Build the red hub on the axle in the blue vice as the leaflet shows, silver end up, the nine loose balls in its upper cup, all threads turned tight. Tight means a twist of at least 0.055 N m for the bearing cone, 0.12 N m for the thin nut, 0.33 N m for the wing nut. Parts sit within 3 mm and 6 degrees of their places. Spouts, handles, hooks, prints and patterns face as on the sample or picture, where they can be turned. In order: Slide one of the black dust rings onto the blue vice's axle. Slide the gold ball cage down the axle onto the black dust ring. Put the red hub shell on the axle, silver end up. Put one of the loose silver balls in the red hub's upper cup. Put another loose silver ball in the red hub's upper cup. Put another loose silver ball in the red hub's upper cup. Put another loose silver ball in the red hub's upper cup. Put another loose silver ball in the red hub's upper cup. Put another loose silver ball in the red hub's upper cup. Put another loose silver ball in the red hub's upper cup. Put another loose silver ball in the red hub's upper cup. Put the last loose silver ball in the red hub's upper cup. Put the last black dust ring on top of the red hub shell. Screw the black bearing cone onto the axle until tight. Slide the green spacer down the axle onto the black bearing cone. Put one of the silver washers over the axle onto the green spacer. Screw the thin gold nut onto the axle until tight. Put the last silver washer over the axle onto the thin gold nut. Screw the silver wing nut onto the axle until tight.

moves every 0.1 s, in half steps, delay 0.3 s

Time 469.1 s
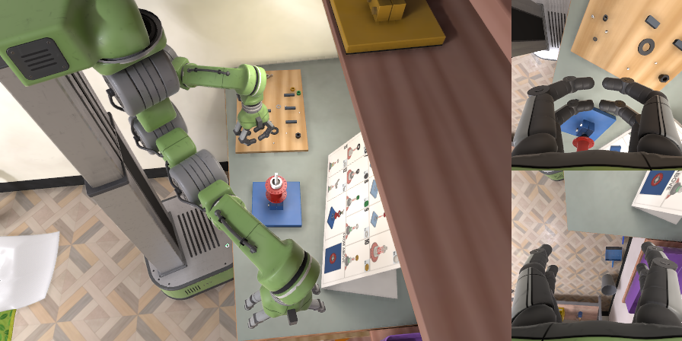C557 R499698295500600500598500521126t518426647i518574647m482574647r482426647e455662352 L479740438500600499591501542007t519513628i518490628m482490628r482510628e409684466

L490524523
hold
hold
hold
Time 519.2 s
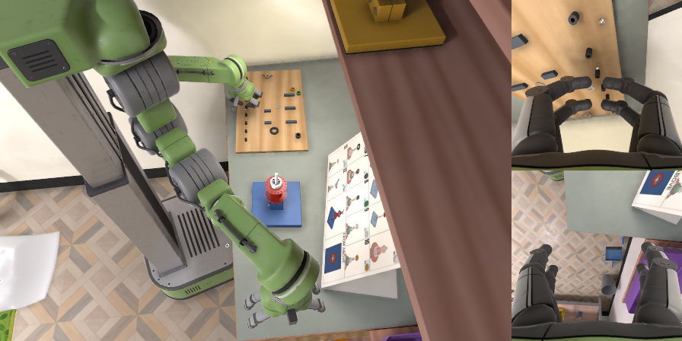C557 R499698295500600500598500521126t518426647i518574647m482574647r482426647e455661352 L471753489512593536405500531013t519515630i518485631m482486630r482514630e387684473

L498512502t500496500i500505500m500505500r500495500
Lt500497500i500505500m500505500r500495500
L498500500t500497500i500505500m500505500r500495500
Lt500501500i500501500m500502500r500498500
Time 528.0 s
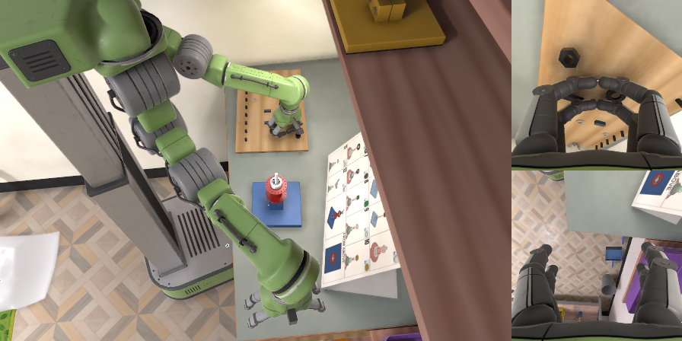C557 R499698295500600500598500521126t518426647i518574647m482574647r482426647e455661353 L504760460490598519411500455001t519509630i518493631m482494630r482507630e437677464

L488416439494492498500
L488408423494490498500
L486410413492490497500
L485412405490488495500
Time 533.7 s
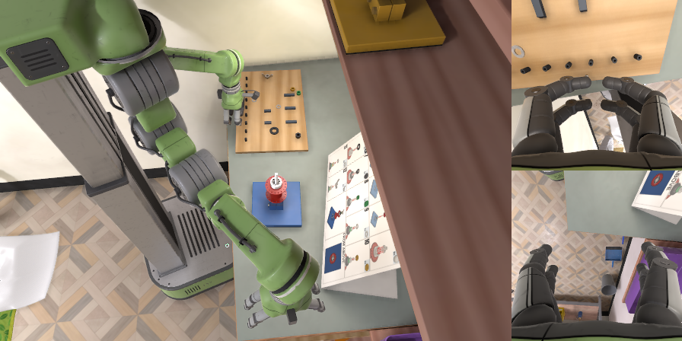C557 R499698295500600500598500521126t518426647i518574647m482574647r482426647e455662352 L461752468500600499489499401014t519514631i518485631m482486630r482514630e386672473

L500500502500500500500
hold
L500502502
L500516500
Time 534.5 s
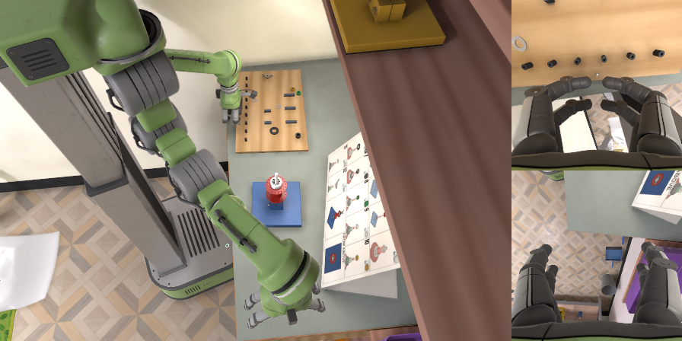C557 R499698295500600500598500521126t518426647i518574647m482574647r482426647e455662352 L460756472500600500490500401014t519514631i518485631m482486630r482514630e385673473

Lt500496500i500505500m500506500r500495500
Lt500496500i500505500m500505500r500495500
Lt500500498i500503498m500502498r500498498
Lt500500497i500504496m500502497r500498497
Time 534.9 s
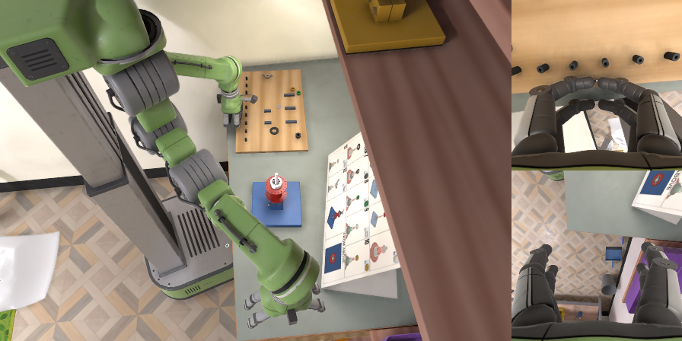C557 R499698295500600500598500521126t518426647i518574647m482574647r482426647e455662352 L460761472500600500490500401002t518508631i518490631m482491631r482509631e386675473

hold
Li500503498r500498499
Lt500498499i500502499
hold
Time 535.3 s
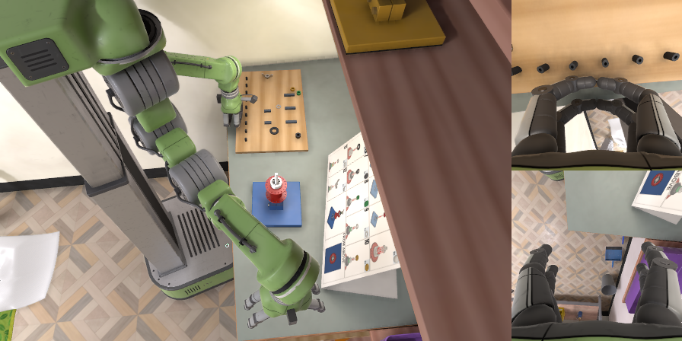C557 R499698295500600500598500521126t518426647i518574647m482574647r482426647e455662352 L460761472500600500490500401000t518507631i518491632m482494631r482507631e386675473

hold
hold
Re500498500 L502484494e496510502
L507466482
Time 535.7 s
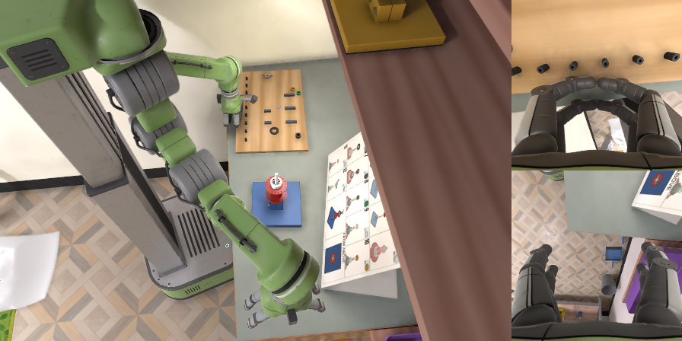C557 R499698295500600500598500521126t518426647i518574647m482574647r482426647e455662352 L460761472500600500490500401001t518508630i518491630m482494630r482507630e386675473

L517448455
L529434430
L536426412
L539424405498502502500
L541426401
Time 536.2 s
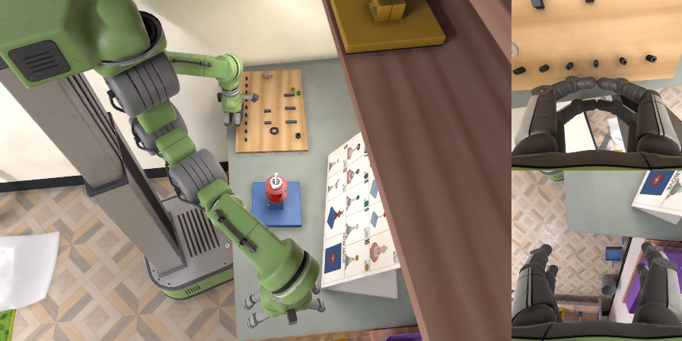C557 R499698295500600500598500521126t518426647i518574647m482574647r482426647e455661352 L461756469500600500490500401001t518508630i518491630m482494630r482507630e387675473

L541428399500502500500
L541432399500502500500
L542432397498502500500
L544436397498502500500
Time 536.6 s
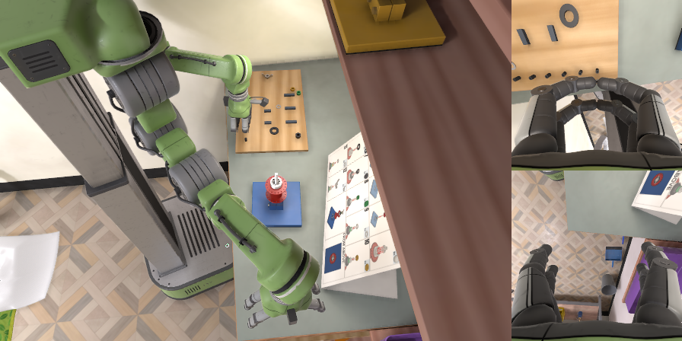C557 R499698295500600500598500521126t518426647i518574647m482574647r482426647e455661352 L470739447500600500489500401001t518508630i518491630m482494630r482507630e398670472

L544440393498502500500
L544448391498502500500
L546456389
L546466387498502500500
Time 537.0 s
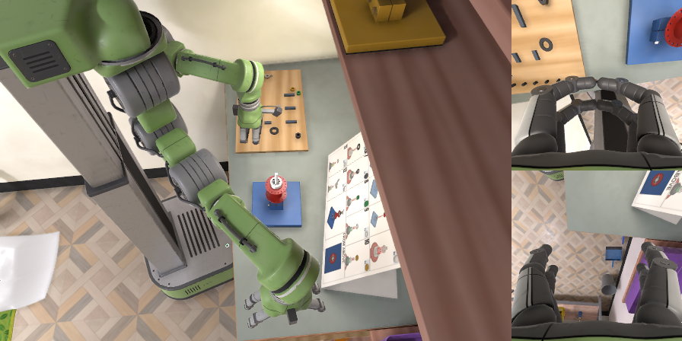C557 R499698295500600500598500521126t518426647i518574647m482574647r482426647e455661352 L480725425500600501487501401001t518508630i518491630m482494630r482507630e413664462

L544474391
L534484412
L524492440
L512496471
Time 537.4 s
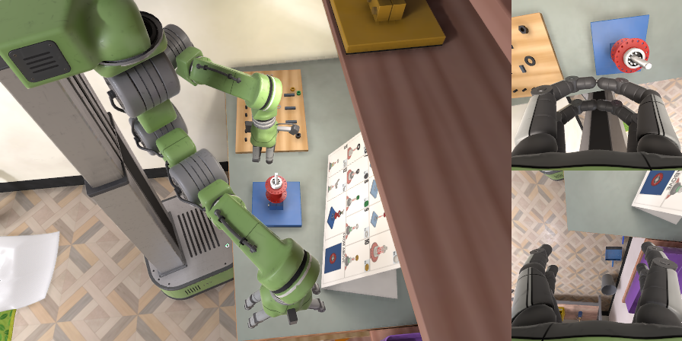C557 R499698295500600500598500521126t518426647i518574647m482574647r482426647e455661352 L490716401499600501486501401001t518508630i518491630m482494630r482507630e429656447

hold
hold
hold
Re502498496 L498510502498520498500e500522500
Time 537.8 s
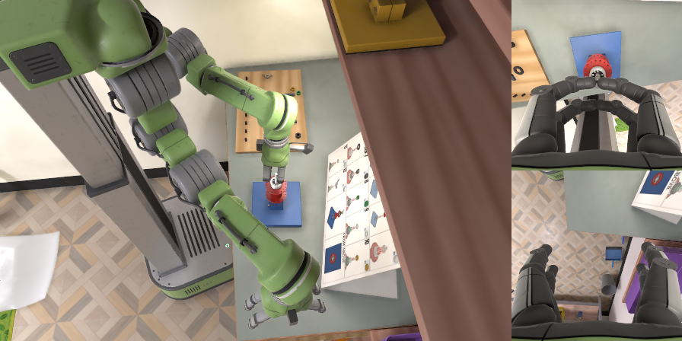C557 R499698295500600500598500521126t518426647i518574647m482574647r482426647e455661353 L496713387499600501486501401001t518508630i518491630m482494630r482507630e437651436

L498522500500542498500
L498530502500568500500
L498530502500582500500
L496540504500570500500
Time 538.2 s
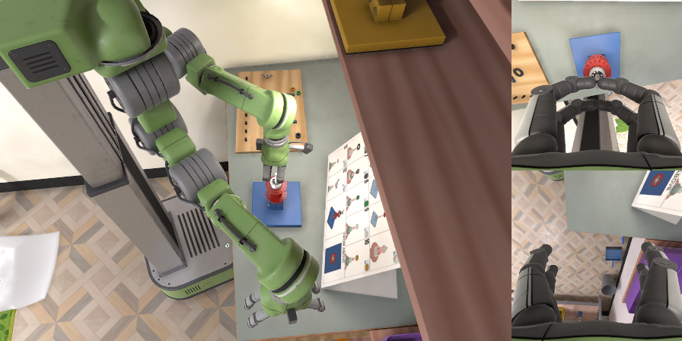C557 R499698295500600500598500521126t518426647i518574647m482574647r482426647e455661353 L496714387500600500481500402001t518508630i518491630m482494630r482507630e437652437

L494542506500548500500t500499500i500503498
L491534507500524500500
L489522509498508498500m500501499r500499499
L491510507t500499500i500501500m500501500r500499500
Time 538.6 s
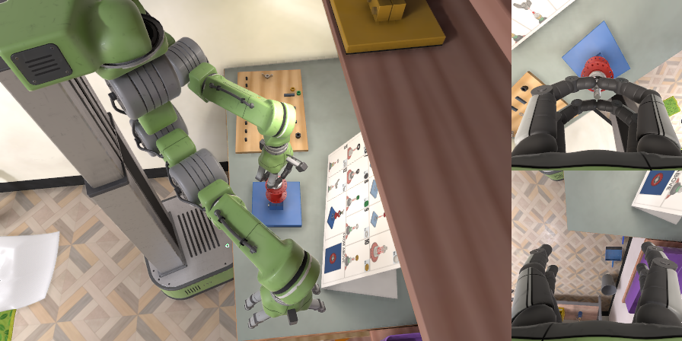C557 R499698295500600500598500521126t518426647i518574647m482574647r482426647e455661353 L496722387500600500435500424001t518508630i518491630m482494630r482507630e437659437

Lt500500499i500499501m500499500r500501500
Lt500502500i500496501m500498500r500502500
Lt500503500i500496501m500497500r500503500
Lt500504500i500496500m500496500r500504500
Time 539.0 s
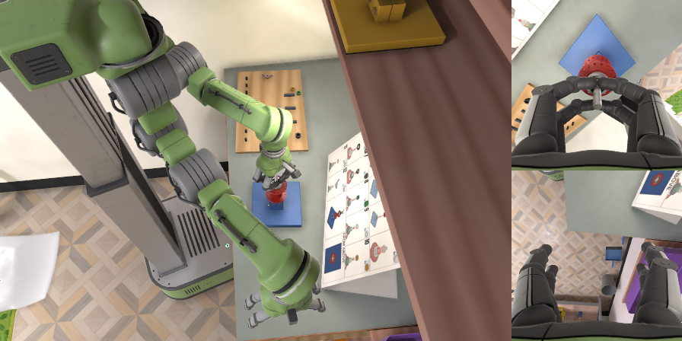C557 R499698295500600500598500521126t518426647i518574647m482574647r482426647e455661353 L495727388500600500427500432000t518508631i518493629m482494630r482507630e435662438

Lt500505500i500496500m500494500r500505500
hold
hold
hold
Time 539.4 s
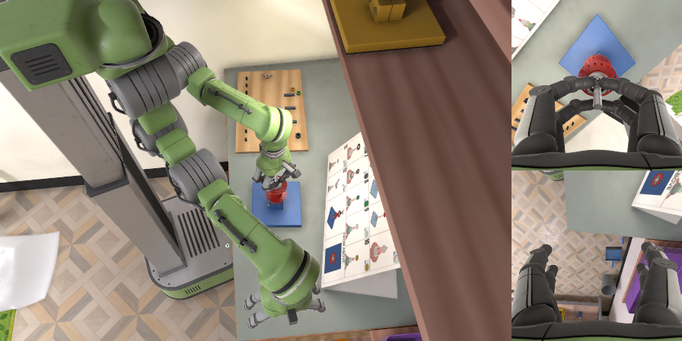C557 R499698295500600500598500521126t518426647i518574647m482574647r482426647e455661353 L495727388500600500427500432006t518511631i518489631m482491630r482510630e435662438

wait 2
L502478496r500501500
L507456490
L505436492
L500434504500502500500t500503500i500497500m500497500r500503500
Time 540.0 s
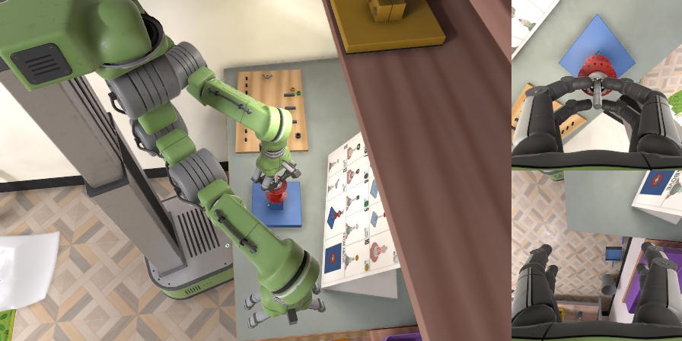C557 R499698295500600500598500521126t518426647i518574647m482574647r482426647e455661353 L495727388500600500427500432012t518514630i518486630m482486630r482514630e435662438

L500458534500514500500t500508500i500491500m500491500r500508500
L501492566502534502500t500512500i500488500m500488500r500512500
L501514590502562502500
L503522600500586500500
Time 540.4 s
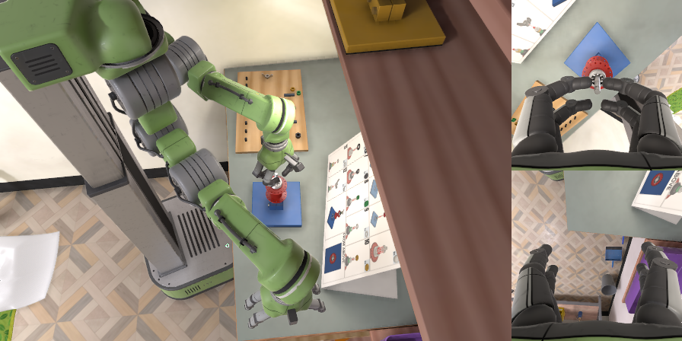C557 R499698295500600500598500521126t518426647i518574647m482574647r482426647e455661353 L496716387501600500427500432013t518515630i518486630m482486630r482515630e436656437

L503530596500598500500
L504534587502602500500
L502540578502604500500
L501542572500602500500
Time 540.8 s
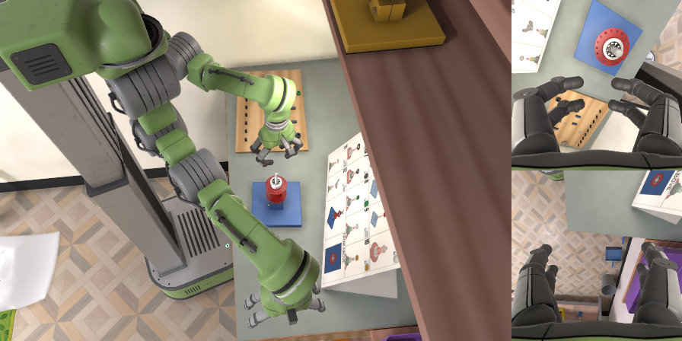C557 R499698295500600500598500521126t518426647i518574647m482574647r482426647e455661353 L497716402500600500408500460035t518526630i518475631m482475630r482525630e433662447

L501544568502600500500
L501546568502602500500
L501548566500602500500
L501552566500602500500
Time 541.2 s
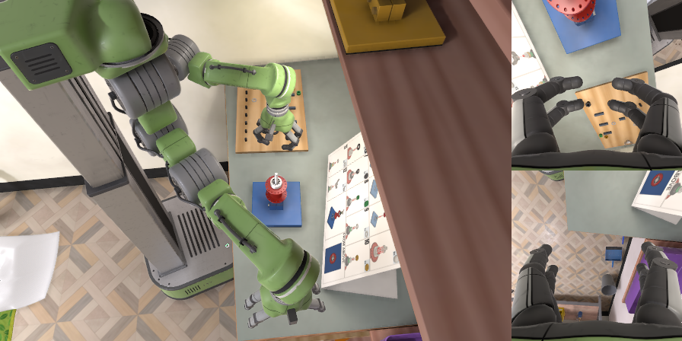C557 R499698295500600500598500521126t518426647i518574647m482574647r482426647e455661352 L498725421500600499409500541037t518527630i518474631m482474630r482527630e429671456

L501554566500602498500
L501558568500602498500
L503564574502600498500
L502566576502592498500
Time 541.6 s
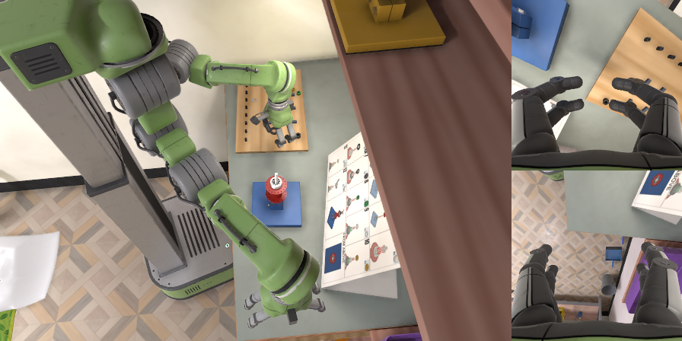C557 R499698295500600500598500521126t518426647i518574647m482574647r482426647e455661352 L499736436499600499462500592037t518527630i518474631m482474630r482527630e426680461

L501556564500566498500
L498542548500538498500
L500522526502516498500
hold
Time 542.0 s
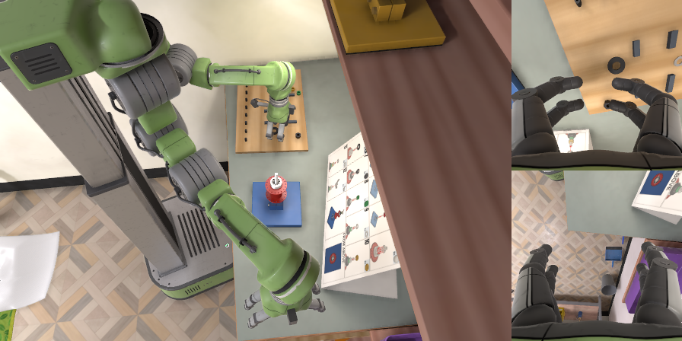C557 R499698295500600500598500521126t518426647i518574647m482574647r482426647e455661352 L500748449500600500525500597037t518527630i518474631m482474630r482527630e424687467

L498498500
L496498500500500500500
hold
L498498502498500498500
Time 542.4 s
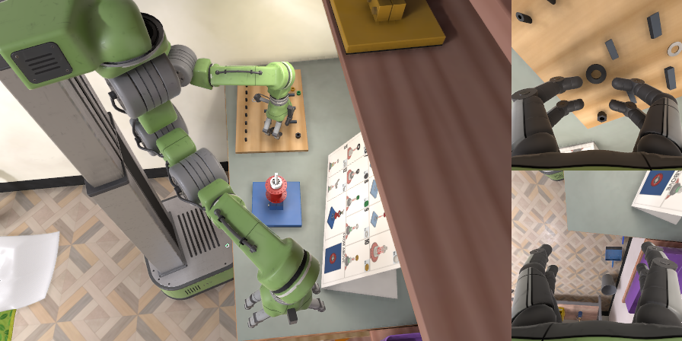C557 R499698295500600500598500521126t518426647i518574647m482574647r482426647e455661352 L500755458500600500548500588037t518527630i518474631m482474630r482527630e423690469

L498496502495500490500
L496496502489500479500
L494494502486500475500
L494494502486500477500
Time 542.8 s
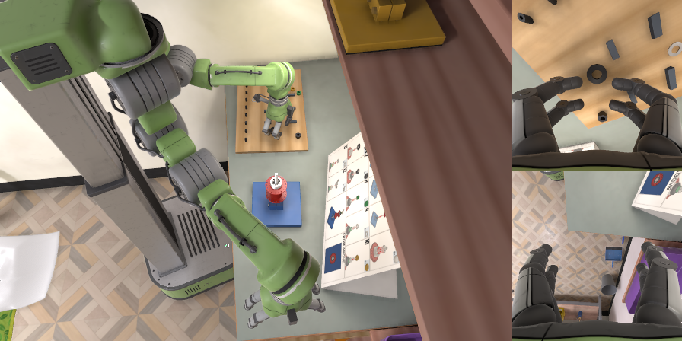C557 R499698295500600500598500521126t518426647i518574647m482574647r482426647e455661352 L500755457500600500548500588037t518527630i518474631m482474630r482527630e423690469

L498496500491500485500
hold
L500498500
hold
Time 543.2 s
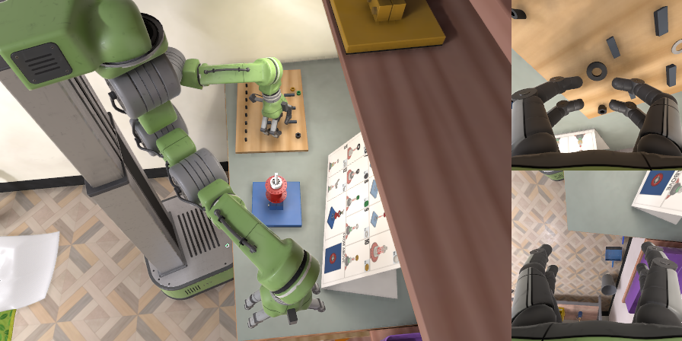C557 R499698295500600500598500521126t518426647i518574647m482574647r482426647e455661352 L500754457516598491548500588037t518527630i518474631m482474630r482527630e413693471

L498502502
L496516502
L496528502
L498528500
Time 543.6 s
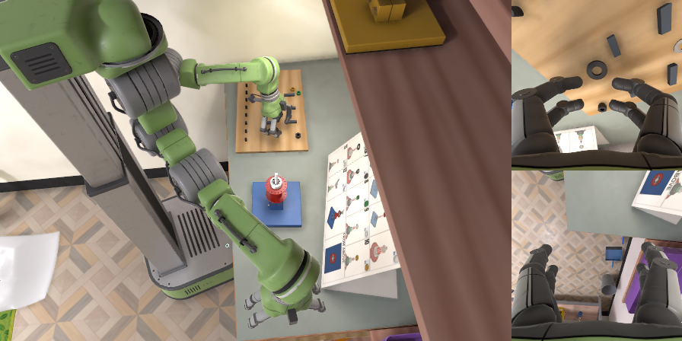C557 R499698295500600500598500521126t518426647i518574647m482574647r482426647e455661352 L500754457518598490548500588037t518527630i518474631m482474630r482527630e412694471

L500522500
L498512500
hold
hold
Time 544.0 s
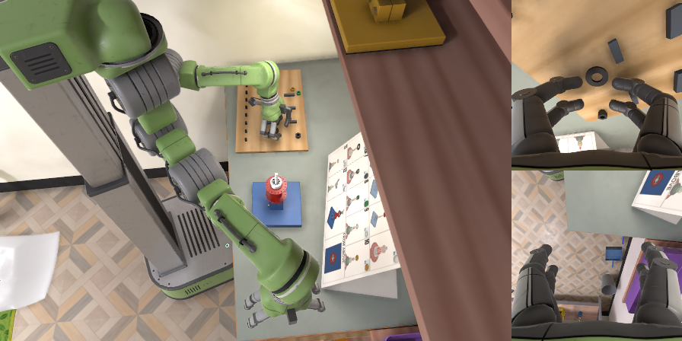C557 R499698295500600500598500521126t518426647i518574647m482574647r482426647e455661352 L500759457518598490548500588037t518527630i518474631m482474630r482527630e412695471

Lt500495500i500502500m500502500r500498500
L498500502t500493500i500504500m500504500r500496500
hold
Li500504500m500504500r500496500
Li500504501m500504501r500496501
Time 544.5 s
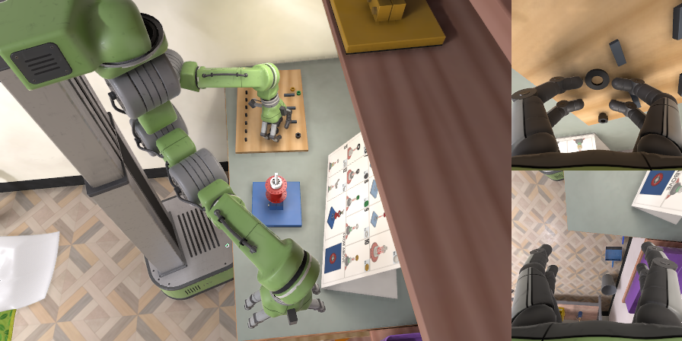C557 R499698295500600500598500521126t518426647i518574647m482574647r482426647e455661352 L500760457518598490548500588036t518526630i518474630m482474630r482526630e412695471

Lt500504500i500499500m500504500r500496500
Lt500502499i500502499m500502499r500499499
Lt500500499i500503499r500499499
Lt500497499i500505499m500502499r500497499
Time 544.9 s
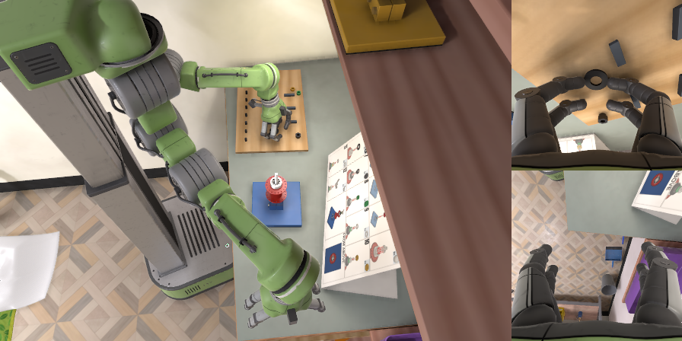C557 R499698295500600500598500521126t518426647i518574647m482574647r482426647e455661352 L500760457518598490548500588027t518521630i518477630m482479630r482522630e412695471

hold
Lm500502500
Lt500497500m500502500
hold
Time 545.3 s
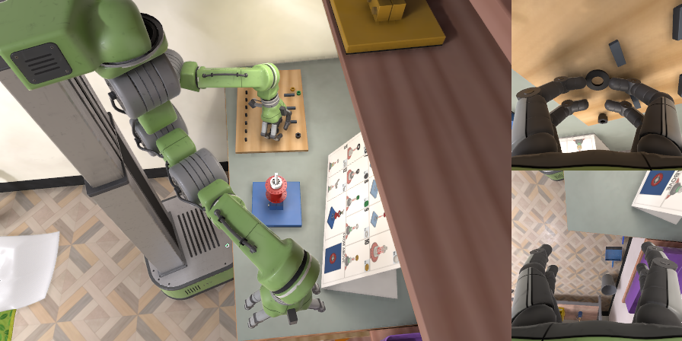C557 R499698295500600500598500521126t518426647i518574647m482574647r482426647e455661352 L500760457518598490548500588027t518522630i518479630m482481629r482520630e412695471

hold
L498496500
L498490500
L498486502t500497499i500505499m500501500r500498500
L498486502r500499500
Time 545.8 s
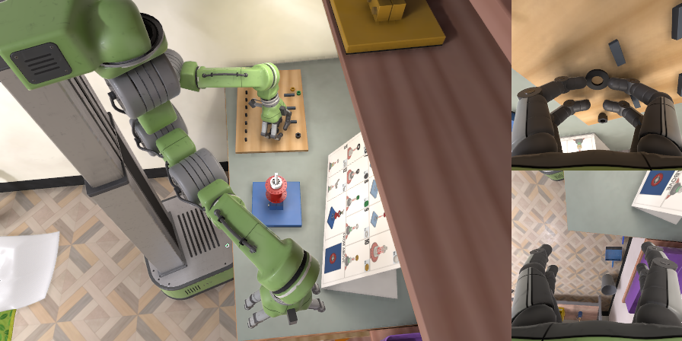C557 R499698295500600500598500521126t518426647i518574647m482574647r482426647e455661352 L500760457518598490548500588026t518521630i518479630m482484629r482517629e412695471

hold
L498496500
hold
hold
